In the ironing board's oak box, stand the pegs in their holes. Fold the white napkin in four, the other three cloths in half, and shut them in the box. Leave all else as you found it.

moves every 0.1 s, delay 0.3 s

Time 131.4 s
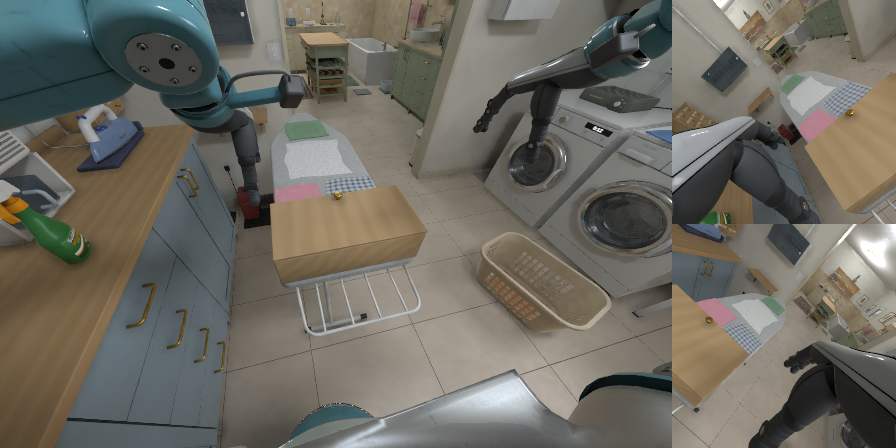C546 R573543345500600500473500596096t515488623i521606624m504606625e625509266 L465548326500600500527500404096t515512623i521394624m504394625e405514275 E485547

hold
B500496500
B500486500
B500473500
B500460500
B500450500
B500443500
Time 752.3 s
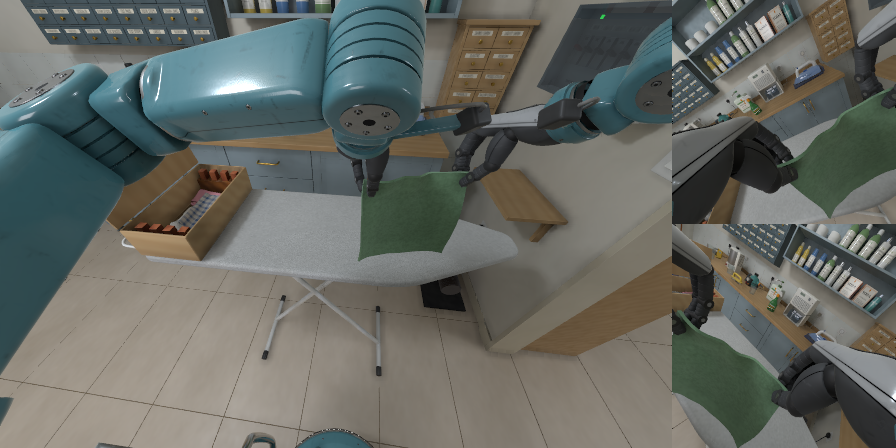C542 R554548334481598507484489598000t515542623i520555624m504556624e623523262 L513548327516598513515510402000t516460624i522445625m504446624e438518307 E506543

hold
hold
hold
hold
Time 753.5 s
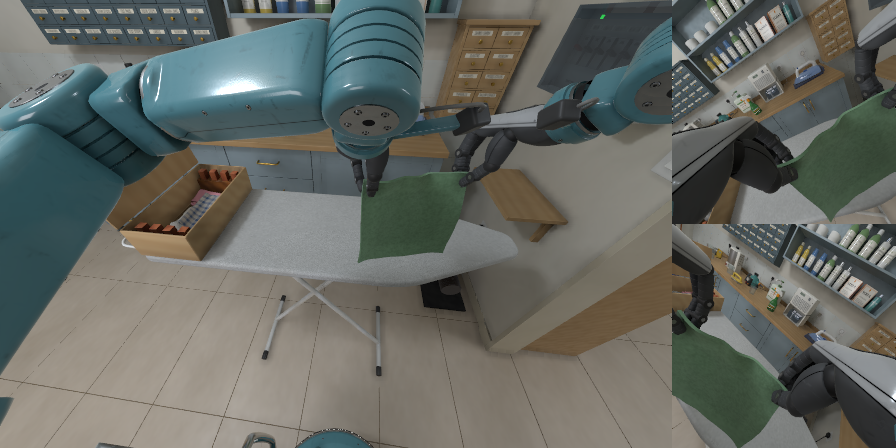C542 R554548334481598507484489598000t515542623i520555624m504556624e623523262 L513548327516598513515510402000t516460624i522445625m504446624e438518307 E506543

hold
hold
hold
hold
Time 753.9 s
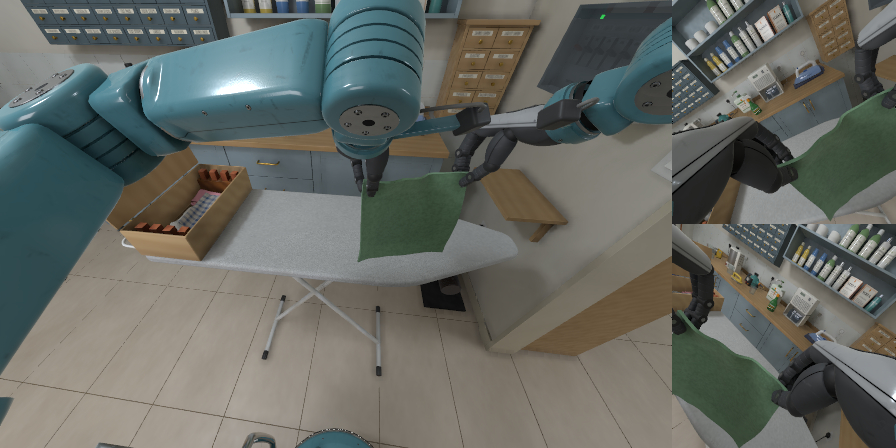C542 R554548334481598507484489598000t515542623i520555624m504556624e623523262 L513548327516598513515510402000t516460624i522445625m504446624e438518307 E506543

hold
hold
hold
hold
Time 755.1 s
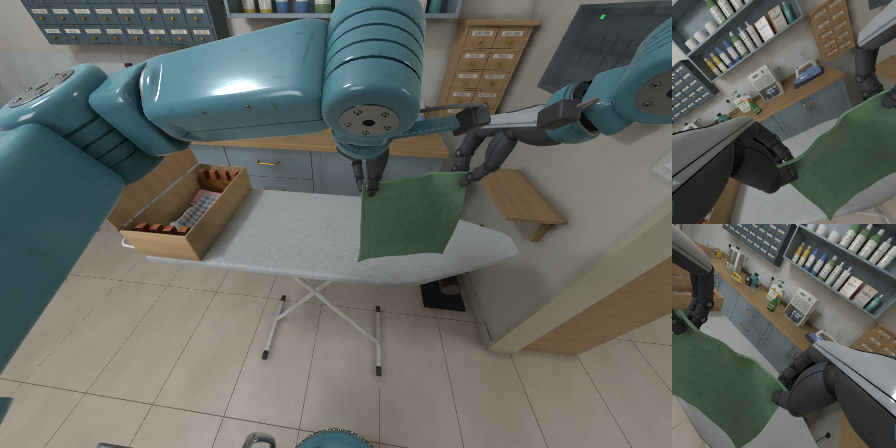C542 R554548334481598507484489598000t515542623i520555624m504556624e623523262 L513548327516598513515510402000t516460624i522445625m504446624e438518307 E506543

hold
B503501505
B509502514
B516503526
L499501502 B522504537
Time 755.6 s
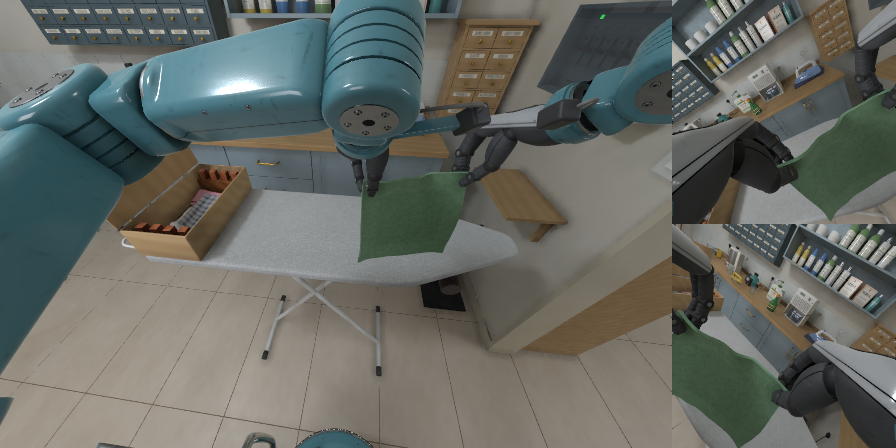C542 R554548334481598508484489598000t515542623i520555624m504556624e622523263 L513548327516598513515510402000t516460624i522445625m504446624e437518307 E506543

B528506547
B534508555
B538509563
B541510569
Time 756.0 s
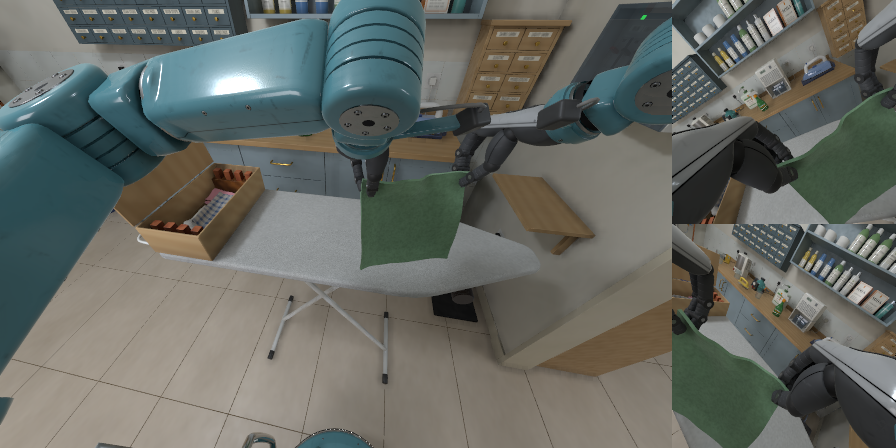C542 R554548334481598508484489598000t515542623i520555624m504556624e622523262 L513548327516598513515510402000t516460624i522445625m504446624e438518307 E506543

B544511573
B545511576
B545512577
B544512575
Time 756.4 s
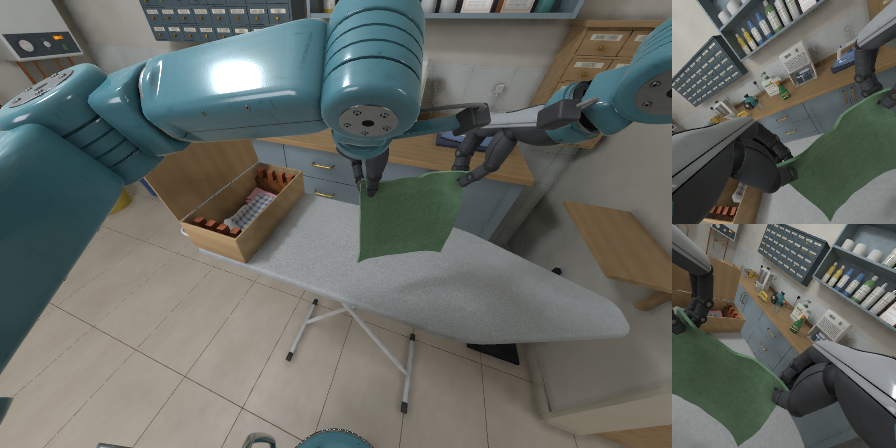C542 R554548334481598507484490598000t515542623i520555624m504556624e621523268 L513548327516598513515510402000t516460624i522445625m504446624e435518308 E506543

B543511572
B540510567
B536508561
B532507553
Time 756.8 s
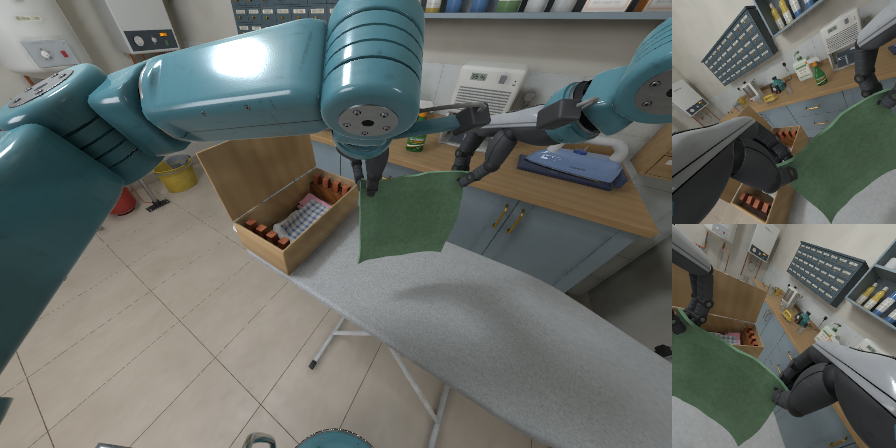C542 R554548334481598507484490598000t515542623i520555624m504556624e622523261 L513548327516598513515510402000t515460624i522445625m504446624e438518307 E506543

B527506544
B520505534
B513503523
B506501512
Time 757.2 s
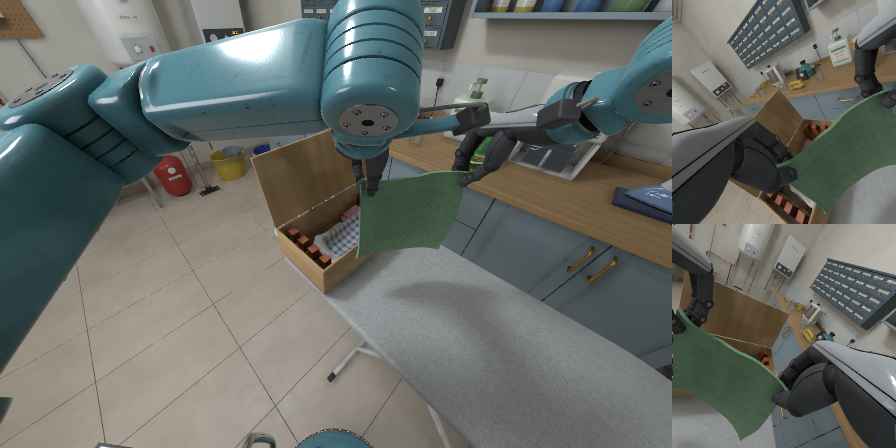C543 R554548334481598507484490598000t515542623i520555624m504556624e623523261 L513548327516598513515510402000t515460624i522445625m504446624e438518307 E506543

hold
hold
hold
hold
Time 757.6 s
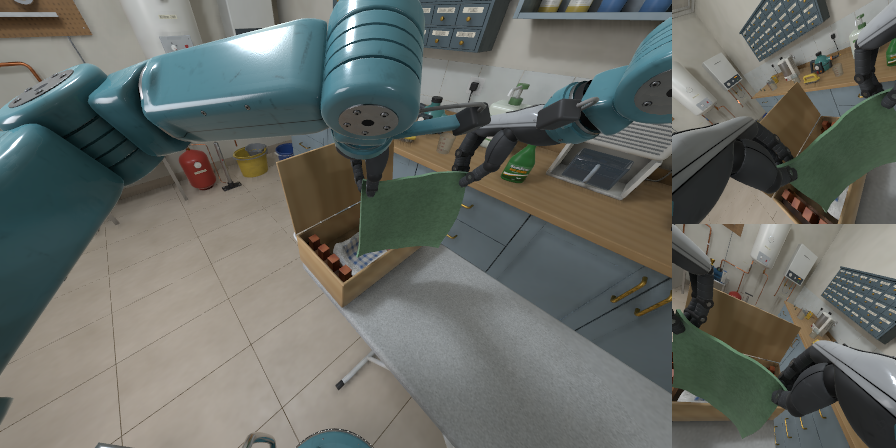C543 R554548334481598507484490598000t515542623i520555624m504556624e623523261 L513548327516598512515510402000t515460624i522445625m504446624e438518307 E506543

hold
hold
hold
hold
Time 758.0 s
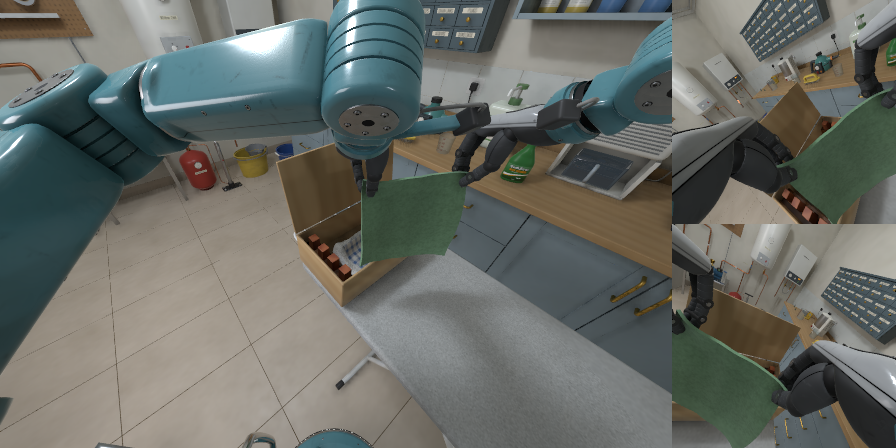C542 R554548334481598507484489598000t515542623i520555624m504556624e623523262 L513548327516598513515510402000t515460624i522445625m504446624e438518307 E506543

hold
hold
hold
hold
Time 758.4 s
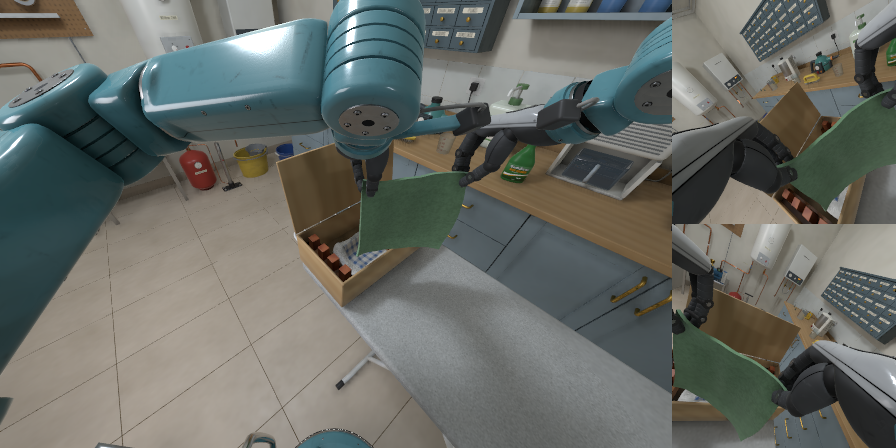C542 R554548334481598507484490598000t515542623i520555624m504556624e623523262 L513548327516598513515510402000t515460624i522445625m504446624e438518307 E506543

hold
hold
hold
hold
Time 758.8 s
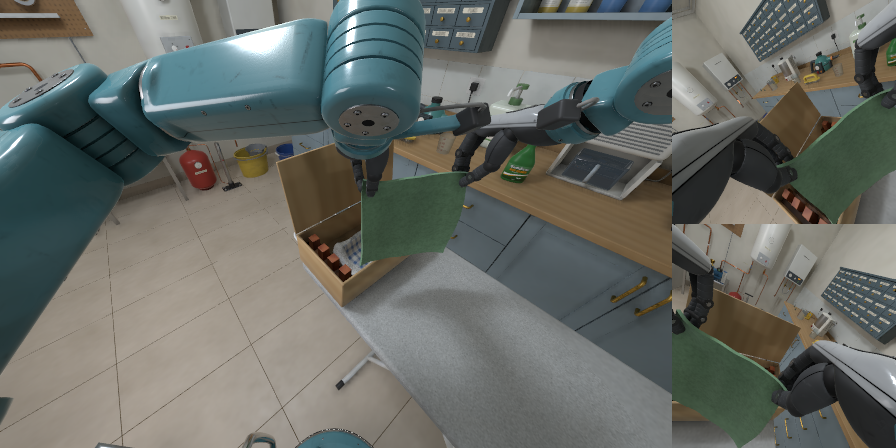C542 R554548334481598507484490598000t515542623i520555624m504556624e623523262 L513548327516598513515510402000t515460624i522445625m504446624e438518307 E506543

hold
hold
hold
hold
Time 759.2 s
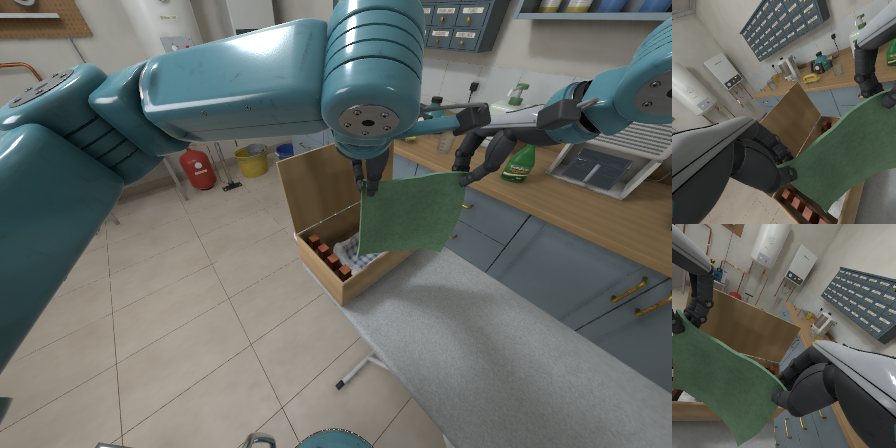C542 R554548334481598507484489598000t515542623i520555624m504556624e623523262 L513548327516598513515510402000t515460624i522445625m504446624e438518307 E506543

hold
hold
hold
hold
